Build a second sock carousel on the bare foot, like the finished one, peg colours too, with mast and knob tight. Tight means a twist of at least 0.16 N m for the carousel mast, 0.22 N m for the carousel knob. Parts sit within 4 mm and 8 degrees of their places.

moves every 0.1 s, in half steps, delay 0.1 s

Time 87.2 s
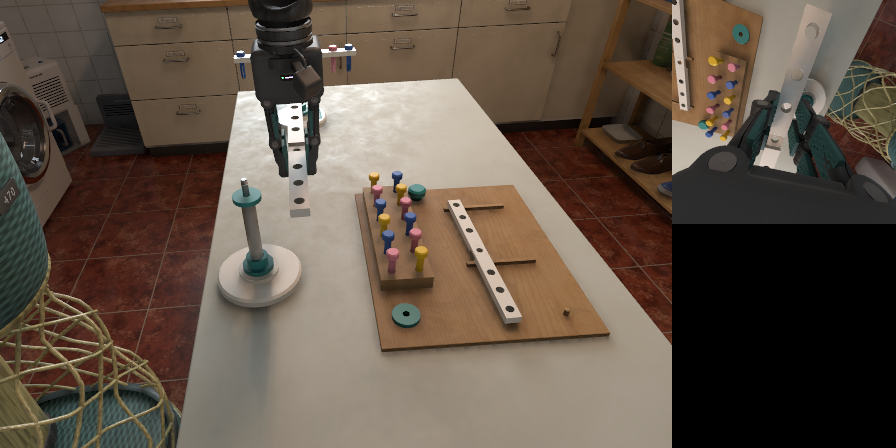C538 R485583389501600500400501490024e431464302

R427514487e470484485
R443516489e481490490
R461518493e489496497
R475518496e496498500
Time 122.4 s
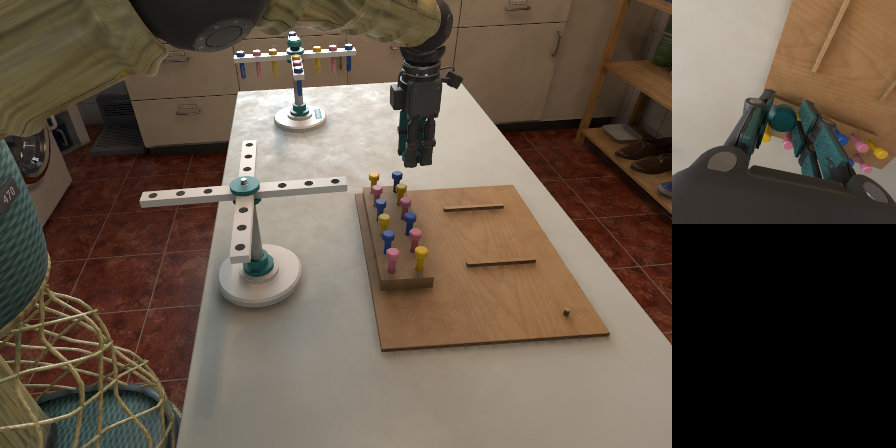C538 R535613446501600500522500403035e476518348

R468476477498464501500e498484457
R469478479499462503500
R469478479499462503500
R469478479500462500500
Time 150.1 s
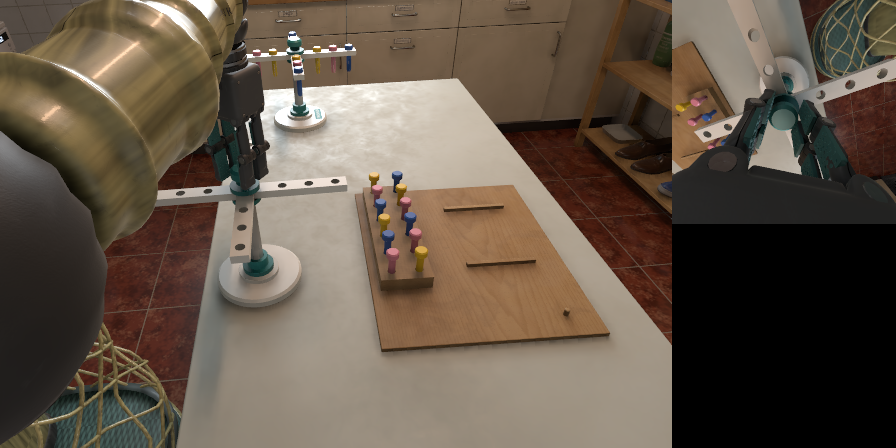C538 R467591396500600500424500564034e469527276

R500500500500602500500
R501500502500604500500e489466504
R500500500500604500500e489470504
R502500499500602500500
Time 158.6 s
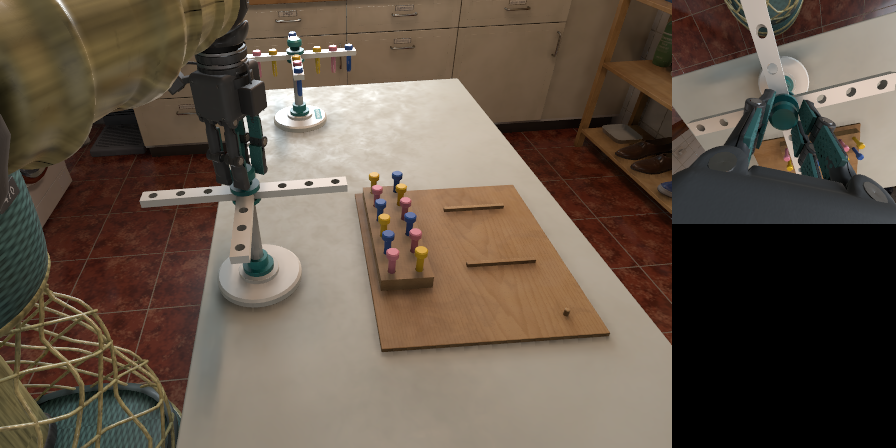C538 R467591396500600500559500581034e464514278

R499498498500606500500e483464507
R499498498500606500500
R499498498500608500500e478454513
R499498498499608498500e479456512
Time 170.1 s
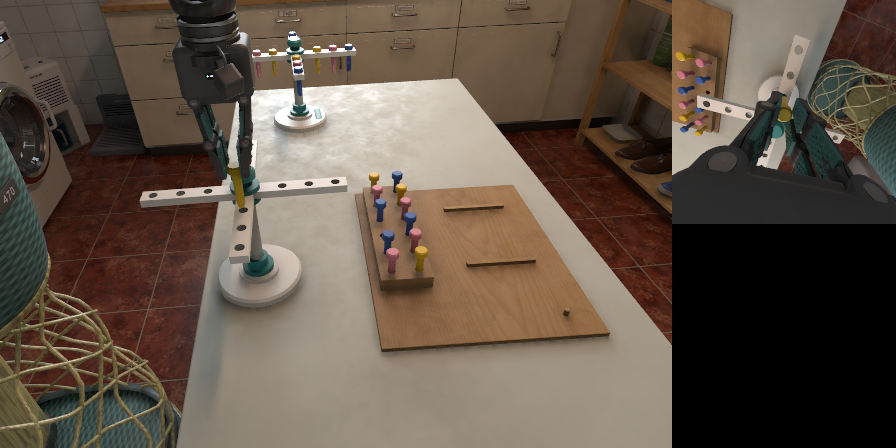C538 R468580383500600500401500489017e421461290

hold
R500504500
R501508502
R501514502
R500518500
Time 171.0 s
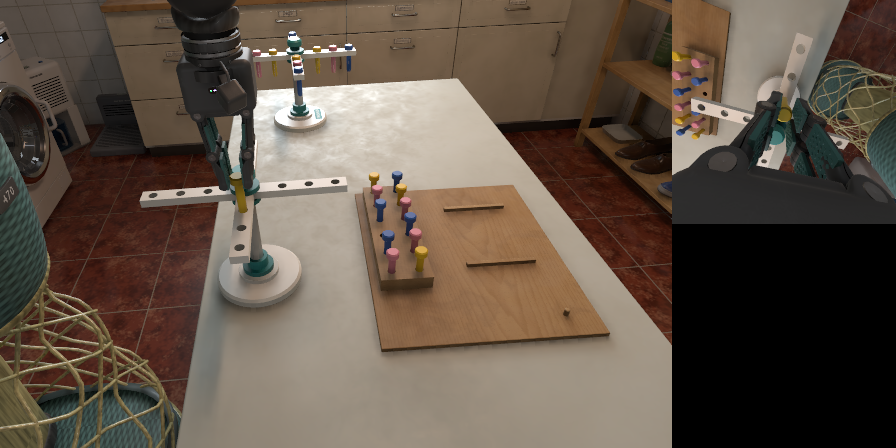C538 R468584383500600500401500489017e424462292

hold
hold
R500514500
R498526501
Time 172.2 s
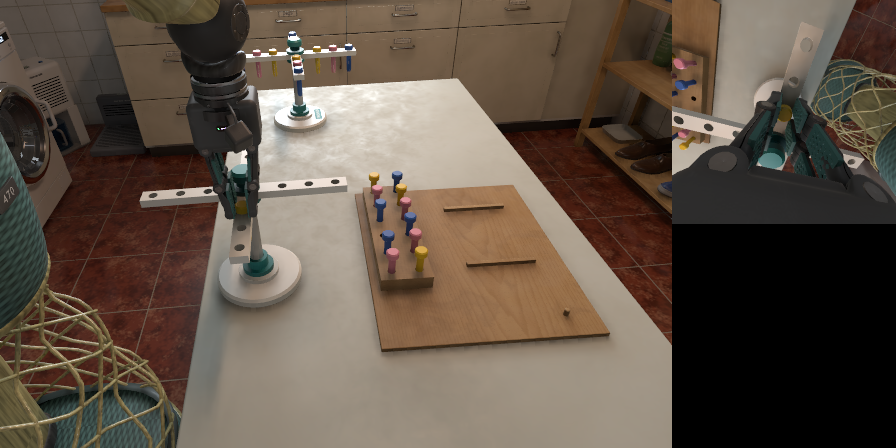C538 R468595383500600500401500489017e429463297

R500504500
R500500500500500500513
R498498501
hold
hold
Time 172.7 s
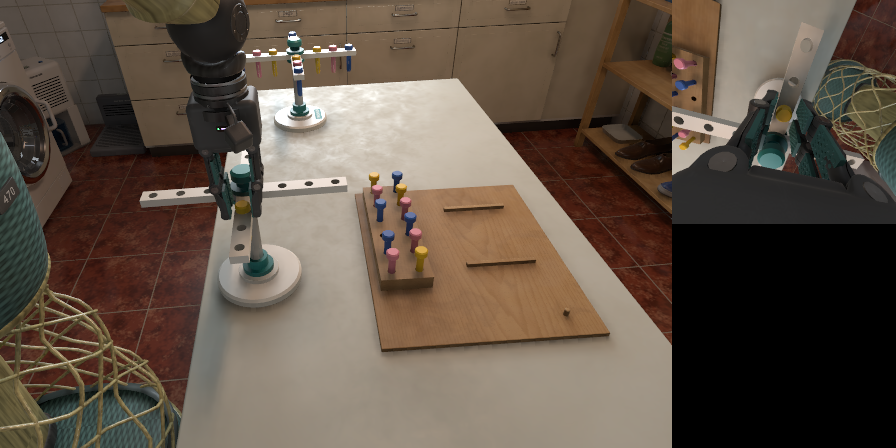C538 R468595383500600500401500489030e428463297

hold
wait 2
R500480500e494502482
R500456500e484498472
R502434499e471490470
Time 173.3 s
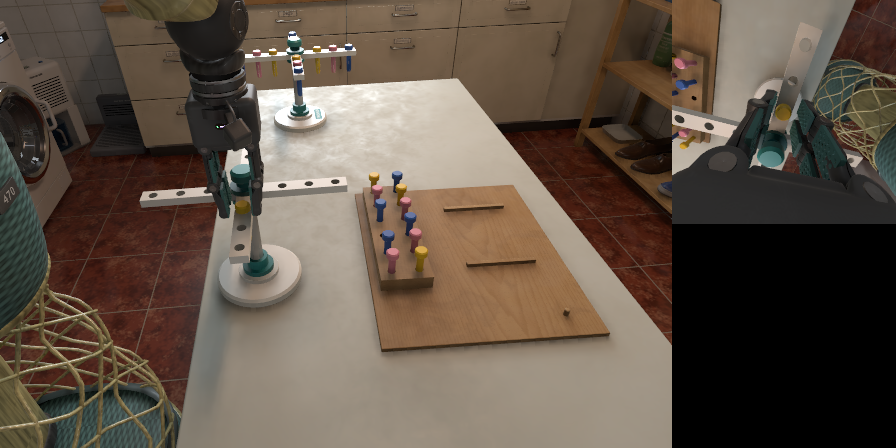C538 R468592383500600500401500489030e426463294

R504424502e469488474
R512436505
R525458504
R545480506
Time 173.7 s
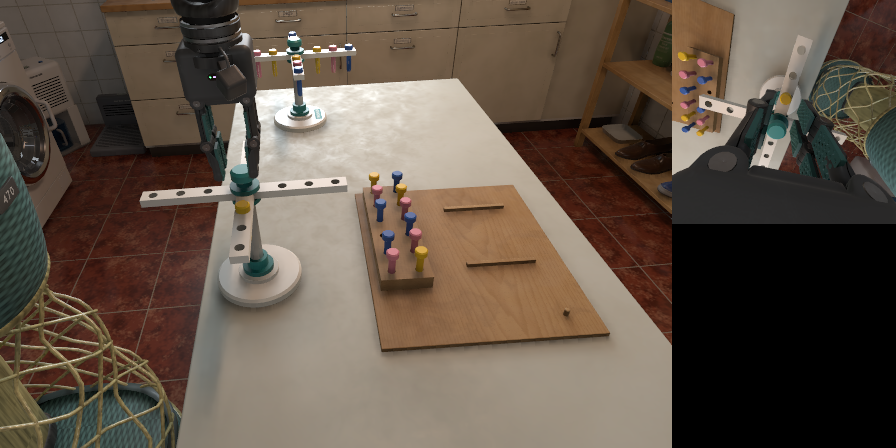C538 R470577383500600500401500489030e422461290

R564494511500502500500e531516514
R578508515e547524521
R590516515500502500500e554526529
R597524515500502500500e560530535
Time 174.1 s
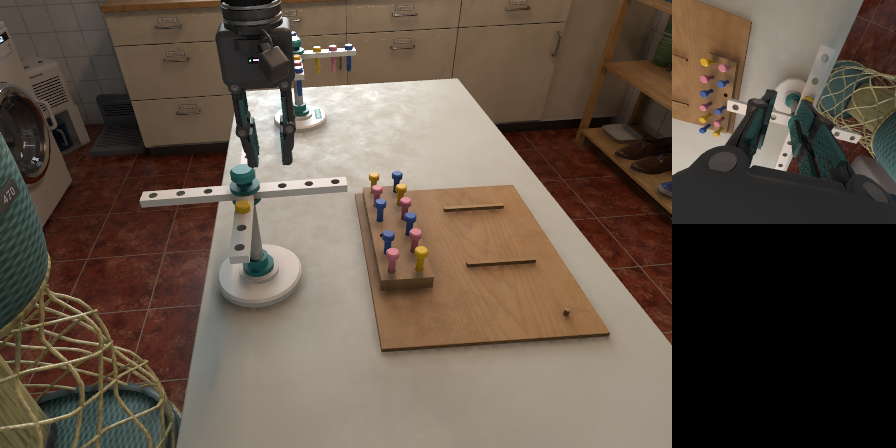C538 R485577385500600500401500490030e431466295

R597532515e561536536
R594544515499502498500e561540536
R589554513e561544536
R577566513501502497500e558544536
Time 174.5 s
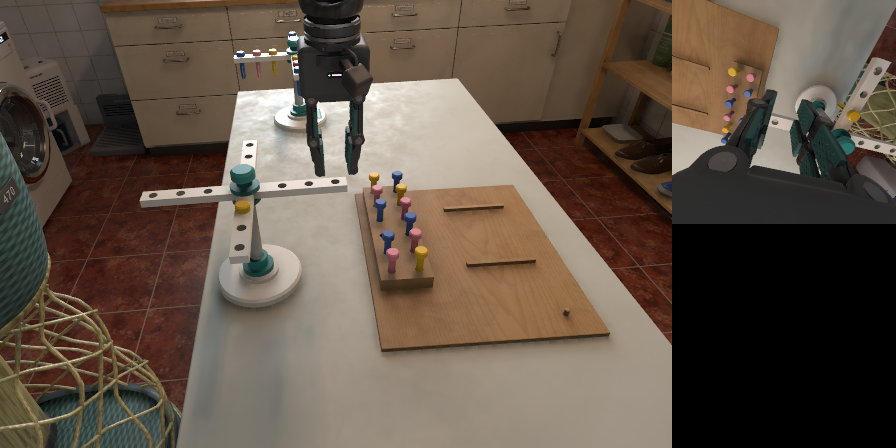C538 R503583388499600499400499491030e441472300

R567576512e555546535
R552582509e550546531
R538586506e544544528
R525582504501502497500e536538523
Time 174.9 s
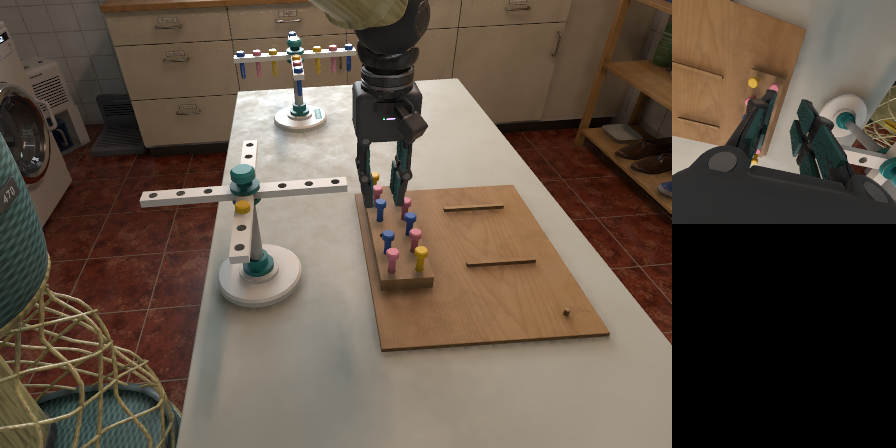C538 R518599390499600500400499492030e454483308

R515572503e530534520
R508558502
R503544501
R500528500
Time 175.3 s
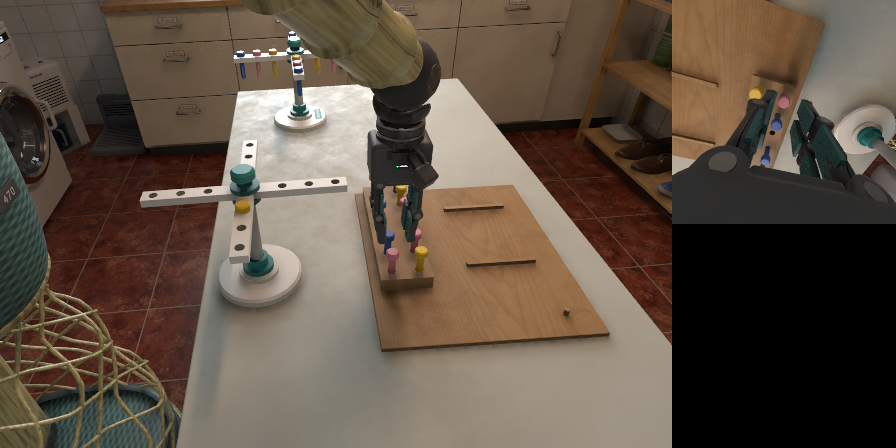C538 R523615391500600500400500493030e461490313

R498516501500500500500
R498508501
R500504500
hold
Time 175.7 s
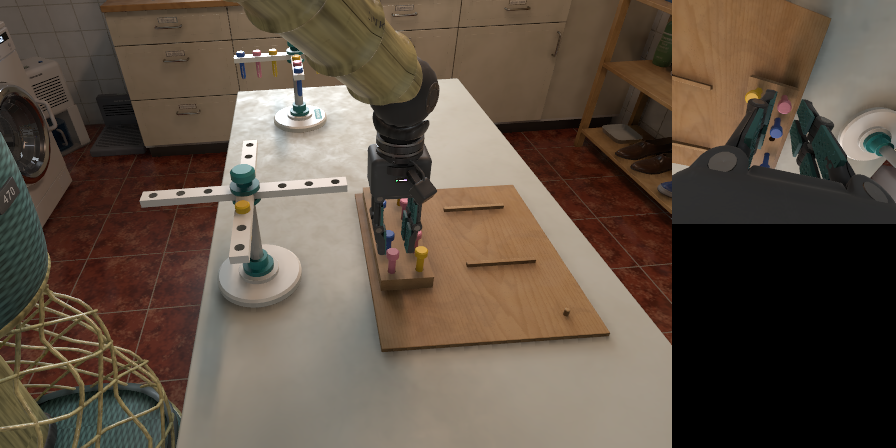C538 R523620391500600500400500493030e462492314

hold
R500510500
R497518499
R497522499e509512499
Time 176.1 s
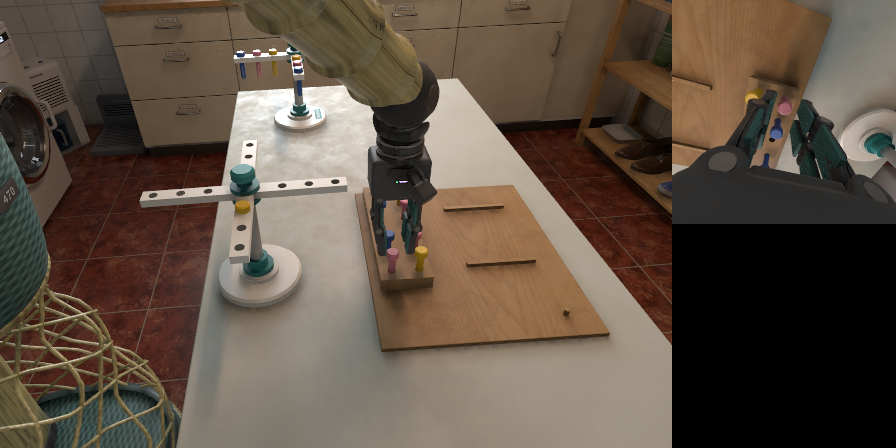C538 R523621391500600500400500493030e463493315

R500520500
R500512500
hold
hold
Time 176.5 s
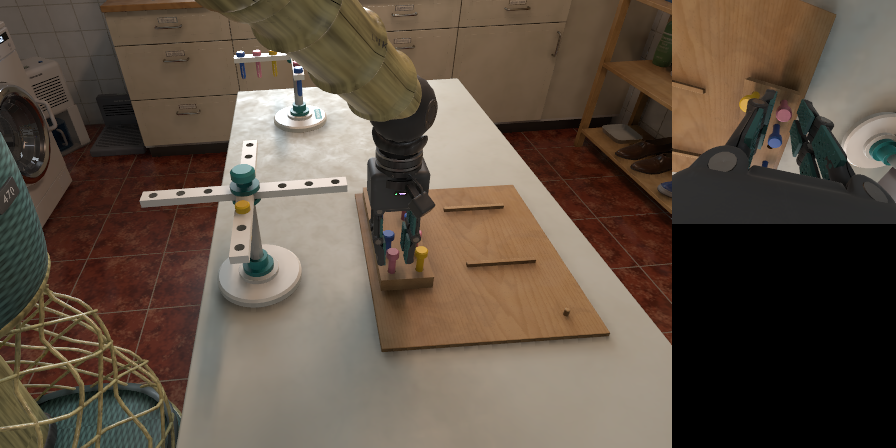C538 R523625391500600500400500493030e464494315

R498500501500500500470
hold
R500502500
hold
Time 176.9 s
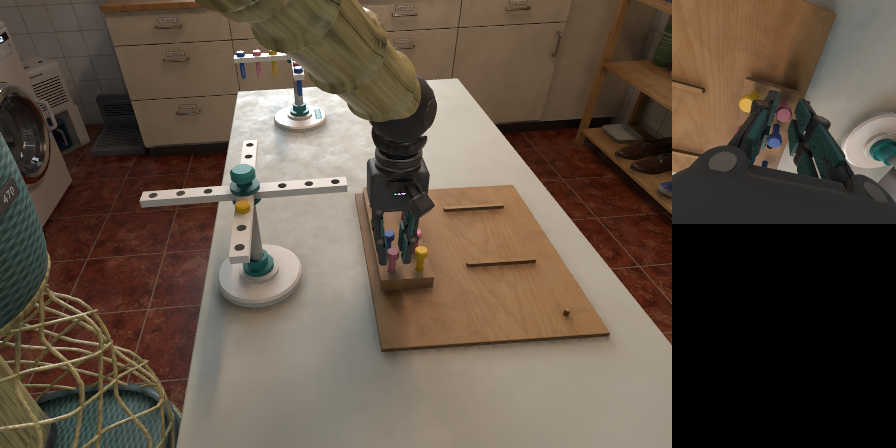C538 R523625391500600500400500493018e464494315

hold
hold
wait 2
R500480500
R498458501
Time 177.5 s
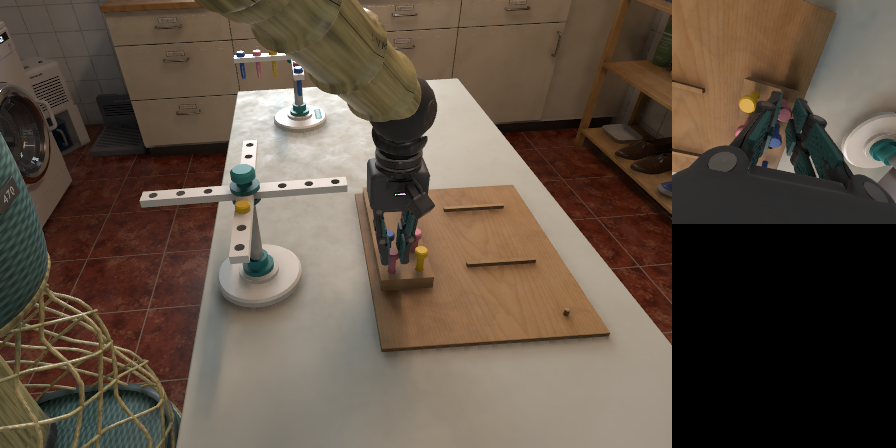C538 R523625391500600500400500493017e464495315

R493432500e475470480
R484416496e467462471
R471406489e457452465
R459406485500498500500e450448462
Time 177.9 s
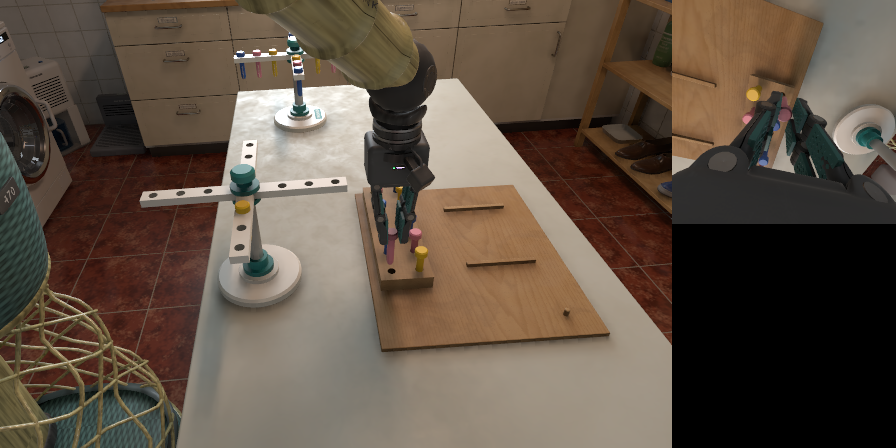C538 R521612390500600500400500493017e459488311

R446410483e444448459
R437418479499498503500e441452458
R428428475499498503500e437454456
R419438473e435456452
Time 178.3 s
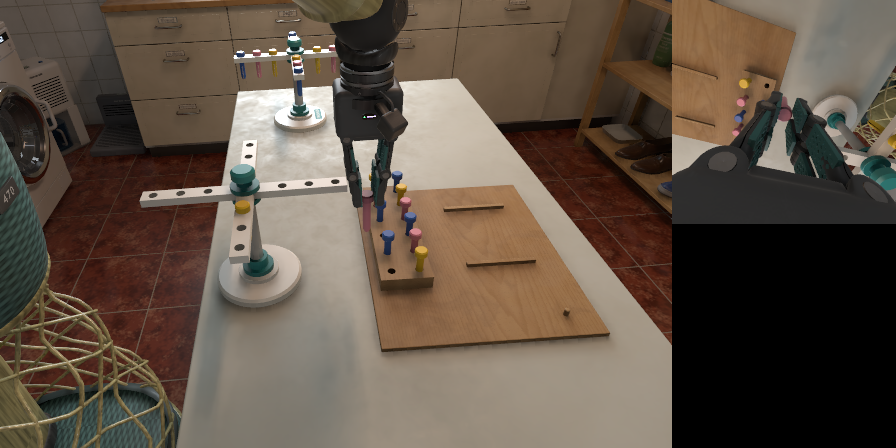C538 R508590386501600500400501492017e443474299

R412444472e434460450
R411452471498498501500e434466450
R413462470e437470451
R417470472499498503500e441476454
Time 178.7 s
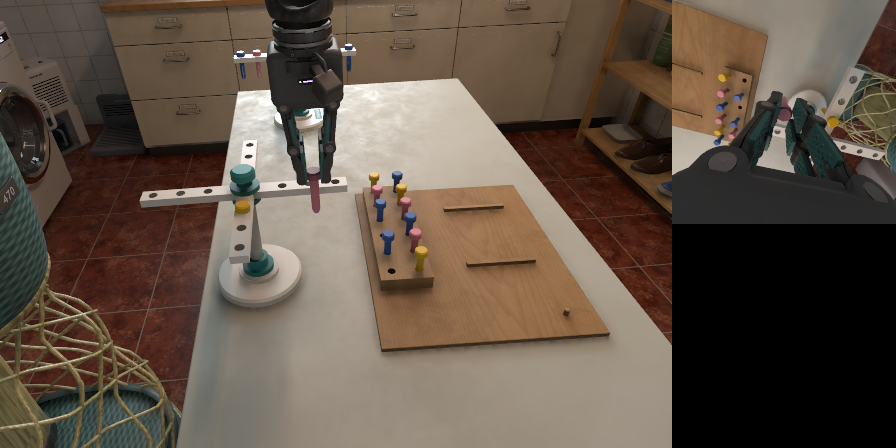C538 R489579379501600500400501491017e428466289

R426480476e449482460
R436490477e458488467
R452502484e473494477
R465510488
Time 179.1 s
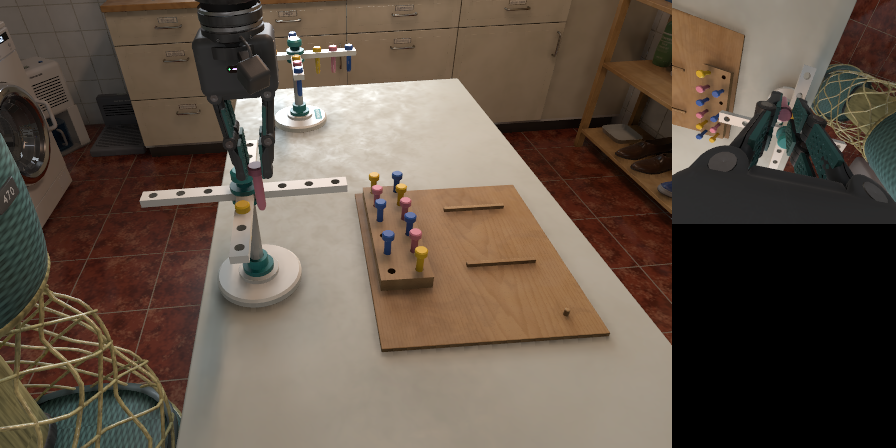C538 R474575374501600500401501490017e418463281

R478516494
R487518498
R495516499
R498512501
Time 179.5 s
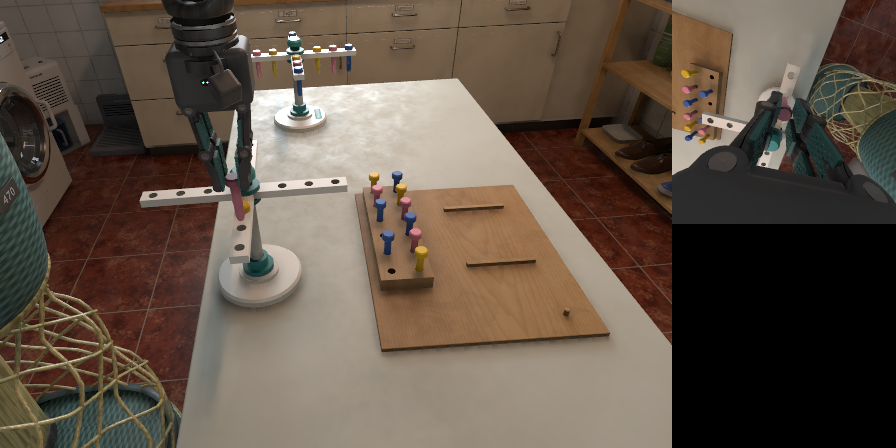C538 R469578373500600500400500490017e418462281

R500508500
hold
hold
hold
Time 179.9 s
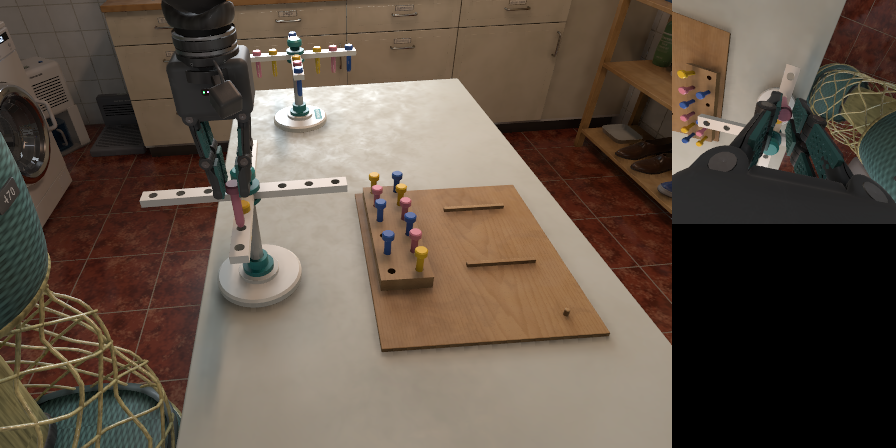C538 R469580372500600500400500490017e418463282

R499504503
R499510503
R498518501
R500524500e514506501
R500528500
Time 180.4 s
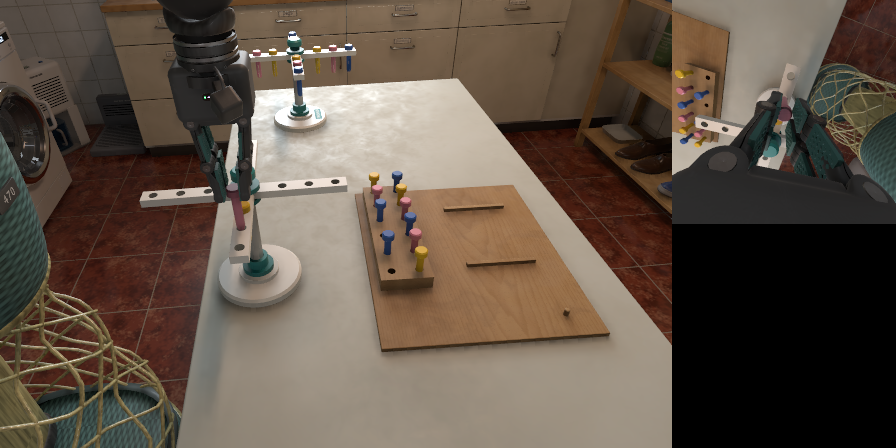C538 R469583373500600499401500490017e420463283

R500532500
R500534500
R500534500
R500534500e518508508
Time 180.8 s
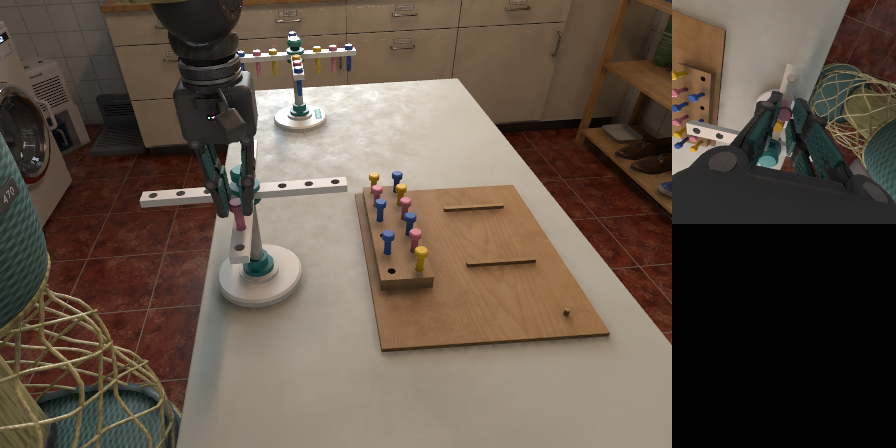C538 R469588373500600500400500490017e423464285

R500534500e520510507
R500532500
R500528500
R498518501
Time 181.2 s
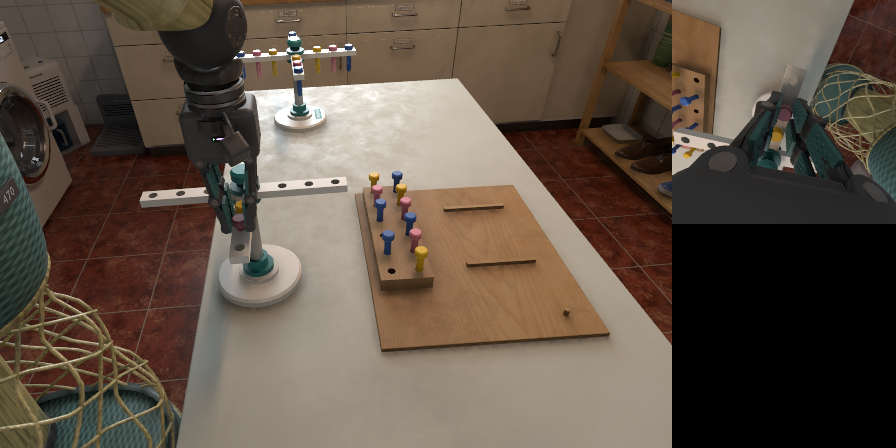C538 R469594373500600500401500490017e425465286

hold
R500506500
R500502500500500500513
R500500500
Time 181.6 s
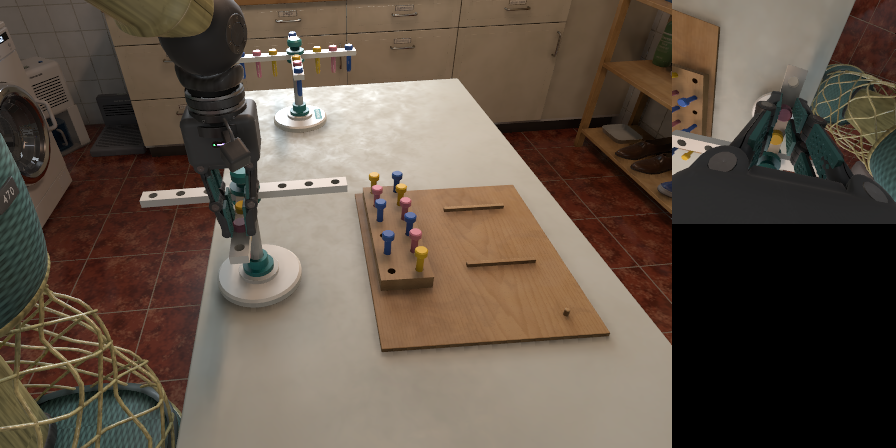C538 R469595373500600500401500490017e426465287

hold
hold
hold
hold
R498480501
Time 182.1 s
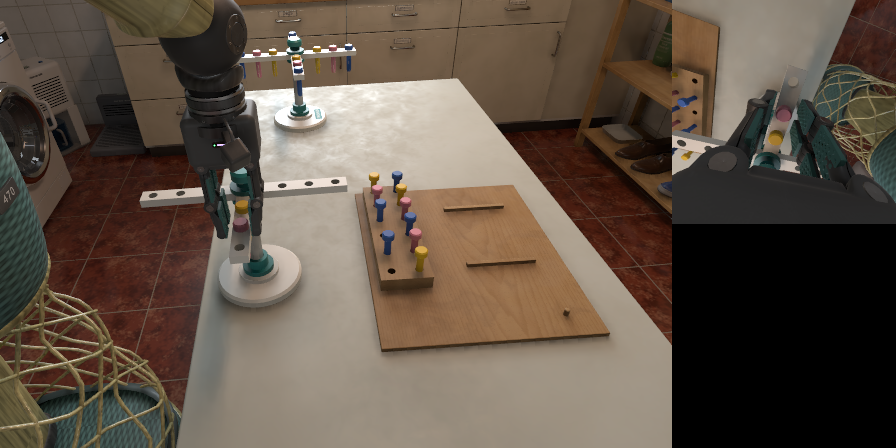C538 R469595373500600499401500490030e426465287

R501458502e482496478
R502438503e475496473
R506430503e473492477
R515444510
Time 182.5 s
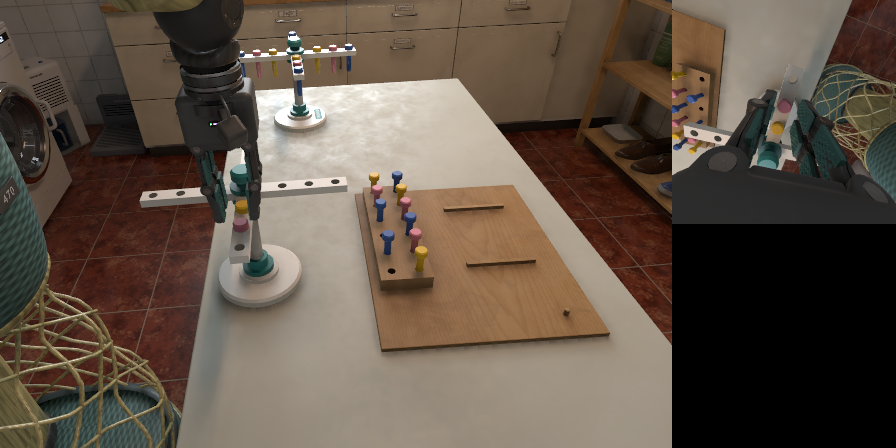C538 R470585373500600500401500490030e420463283

R526464517
R546480527
R563484537500502500500e538510533
R577488545e551516544
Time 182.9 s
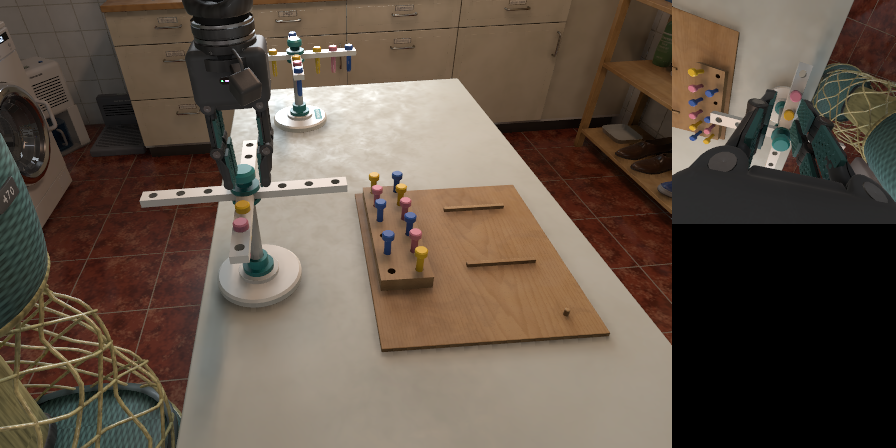C538 R478577377500600500400500490030e424464287

R587496551e556518556
R588504553e558522559
R588510553502502499500e559526561
R586520549e558530559
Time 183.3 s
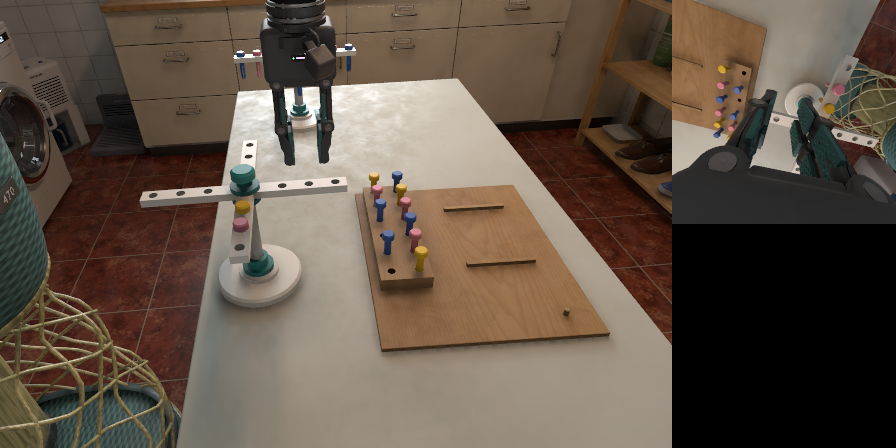C538 R494576387500600499400500491030e434467297

R583530547e559536561
R574546543e556538556
R560558535499502498500e551540549
R546570527e547542542
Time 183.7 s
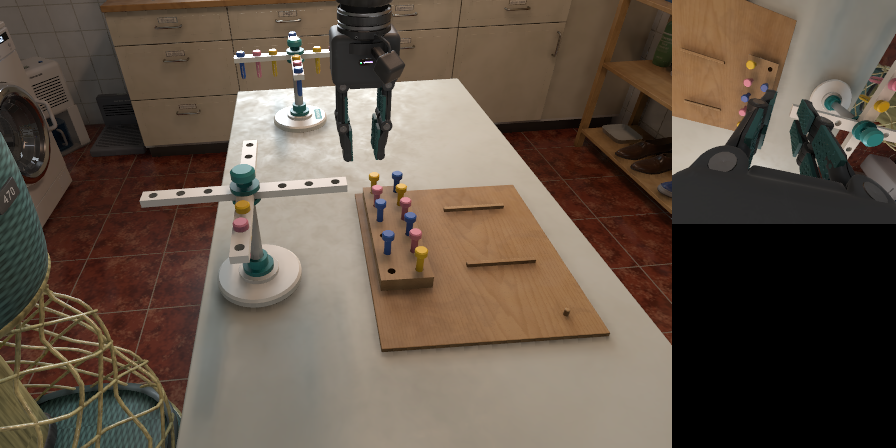C538 R514584398499600500400499492030e450477312

R535580521e543542535
R525588515e540540530
R517590509e536538526
R507584505e528534521
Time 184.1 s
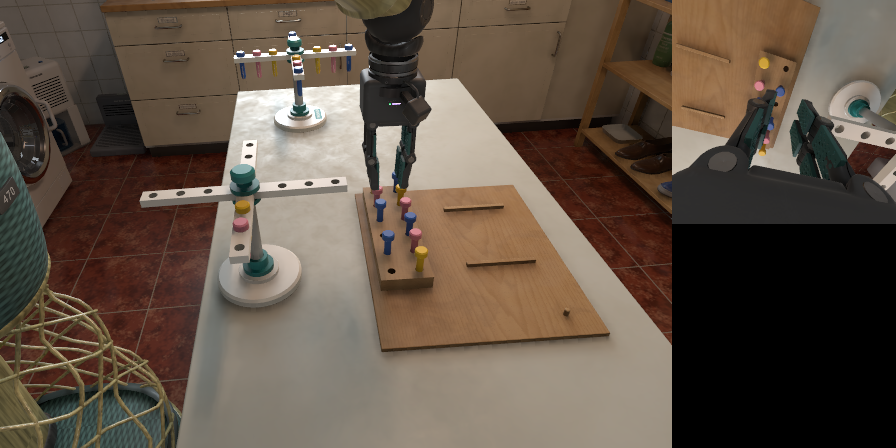C538 R521602402499600499400499493030e459487320

R503572501e522528515
R502556499e518522511
R500542500
R498528501
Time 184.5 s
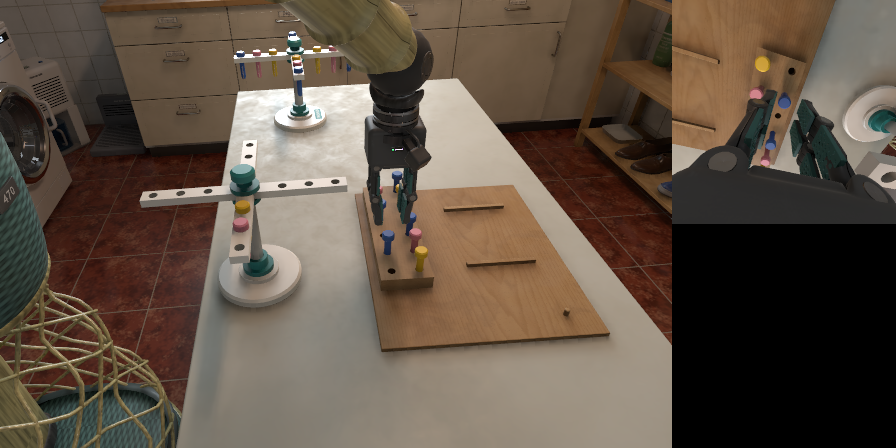C538 R522615402500600499400500493030e463491322

R498514501
R500506500
R500504500
hold
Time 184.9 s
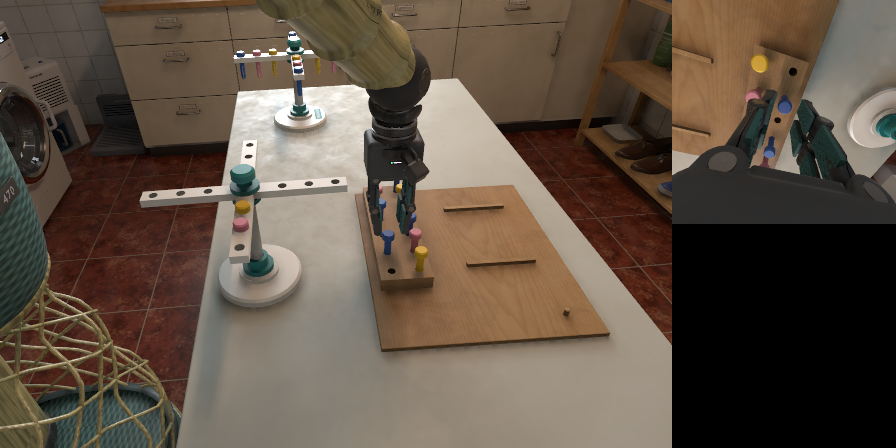C538 R522620403500600500400500493030e464493323

hold
hold
R499508498
R498520497
R497524499
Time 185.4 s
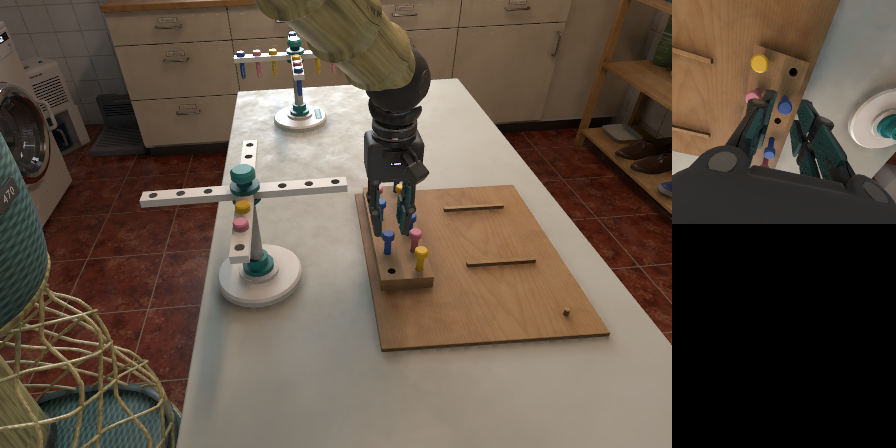C538 R522621402500600500400500493030e464493324

R498522501e509514499
Re505510497
R500504500
R500500500502500499470
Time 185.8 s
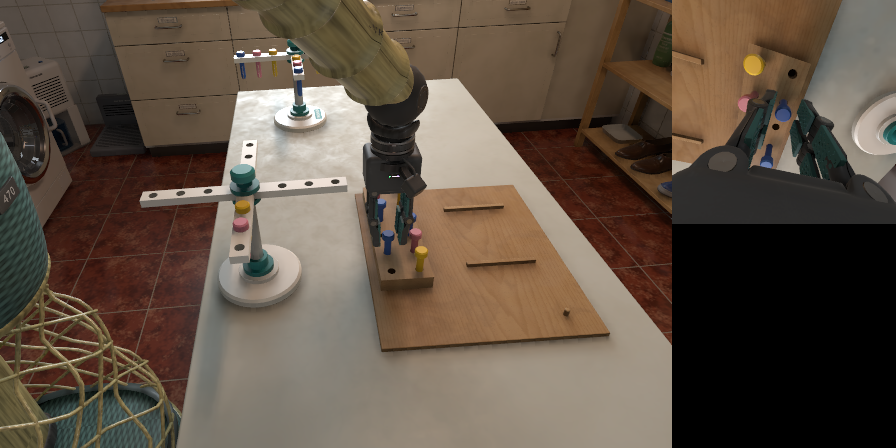C538 R522625402500600500400500493030e466495324

hold
hold
hold
hold
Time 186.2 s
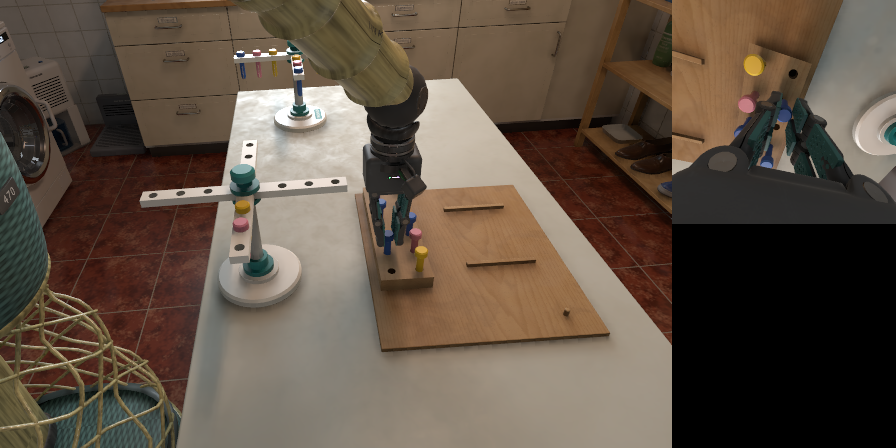C538 R522625402500600500400500493017e466495324

hold
R500480500
R500456500
R495428499e477468484
R491410496e469460474
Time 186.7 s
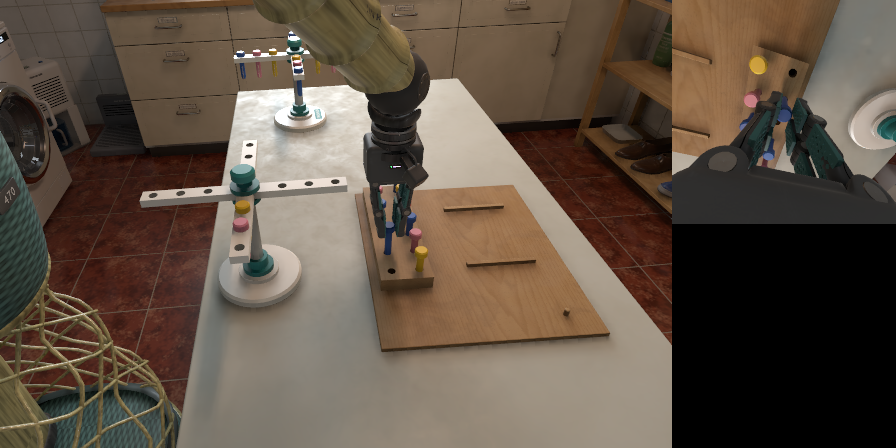C538 R522619402500600500400500493017e464493323

R487396489e462452467
R478396483e457452462
R472398479e454452460
R467400475498498501500e451454459
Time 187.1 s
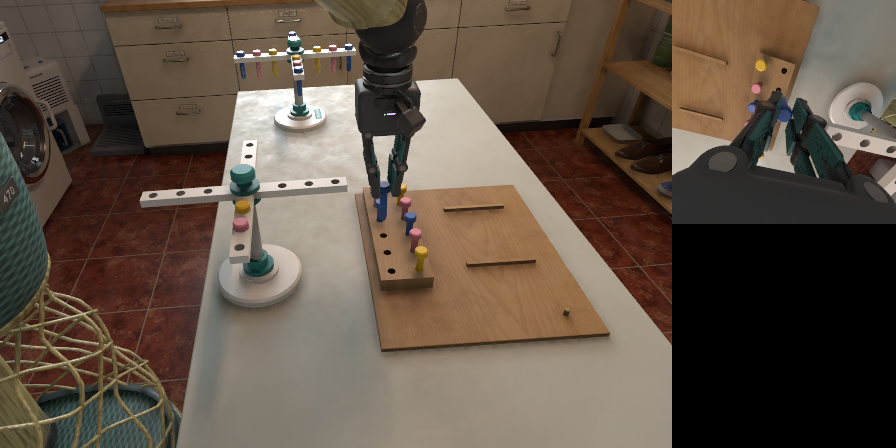C538 R517594399501600500400501493017e453480313

R462406471e449456456
R455418466e447460452
R443436457e444464444
R430456448499498503500e442468436
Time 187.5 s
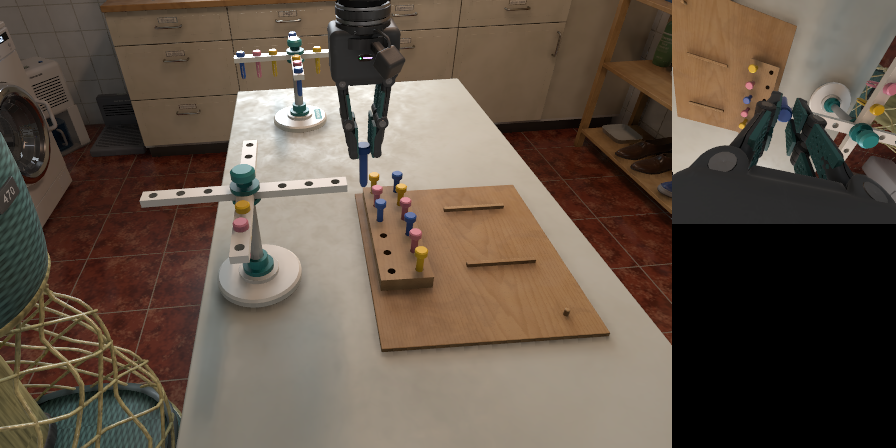C538 R507576391501600500400501492017e440471302

R424474440e441474435
R420486438e439478431
R417494437e441484430
R420500438498498501500e442488432
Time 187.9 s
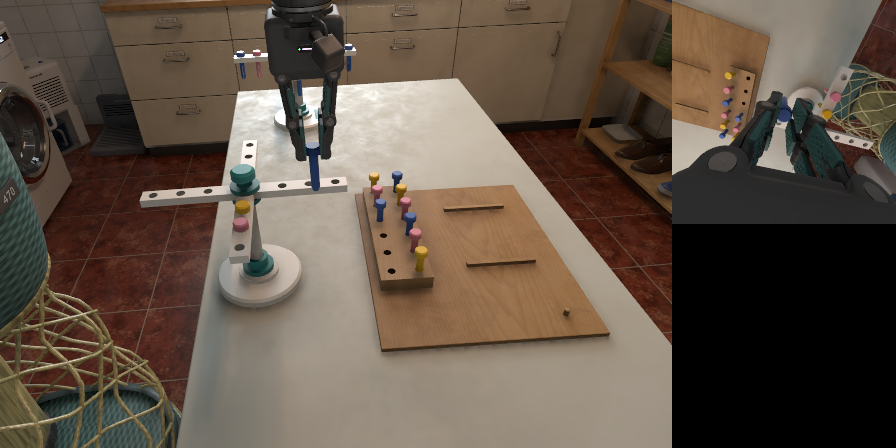C538 R490572378501600500400501491017e427466287

R424508440e447492436
R432514447e454498446
R444520459e466500457
R459522469
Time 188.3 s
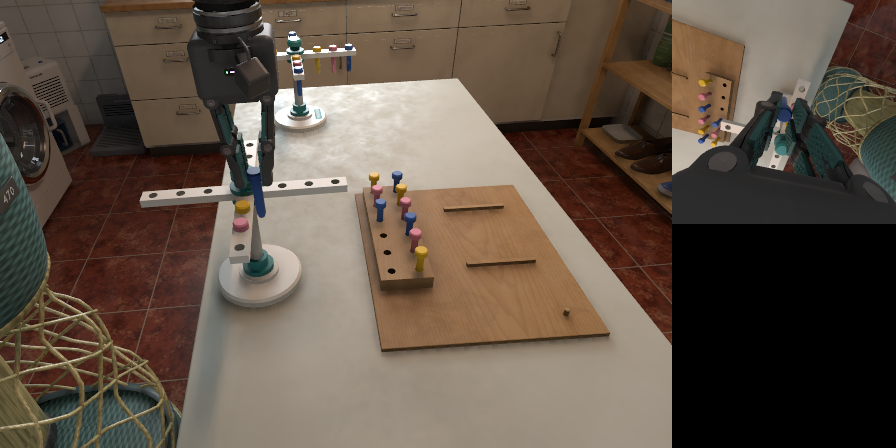C538 R476574367501600500401501490017e418465277

R472522479
R481522488
R492518493
R499512498
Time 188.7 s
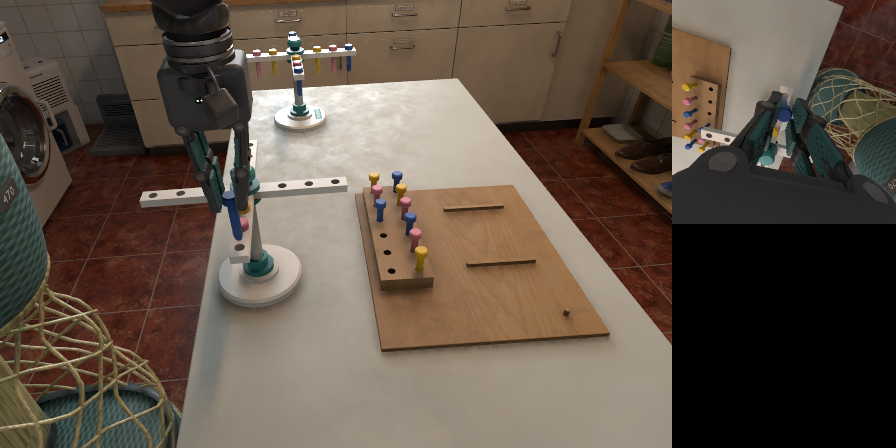C538 R470579363500600500401500490017e414465273

R500506500
R498502501
hold
hold
